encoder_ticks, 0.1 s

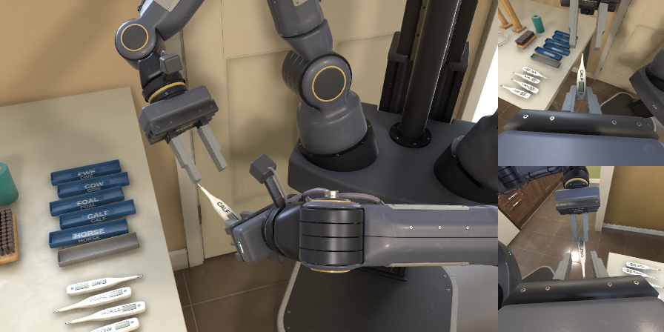R joints 51 1 13 113 43 65 63, 395 -292 199, 47 67 -58, 82 -57 0, 36. L joints -4 85 80 59 137 -77 -65, 446 -221 154, -46 -65 -60, -82 57 0, 17. Torso joints 441. Camera 939 -31 721, -71 -25 -65, -33 94 -1
2627,2056,2200,3338,2538,2790,2768,36,2008,3015,2958,2715,3608,1168,1311,17,441

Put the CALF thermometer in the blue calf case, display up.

2620,2062,2205,3344,2541,2774,2767,36,2008,3015,2958,2715,3608,1168,1311,10,441
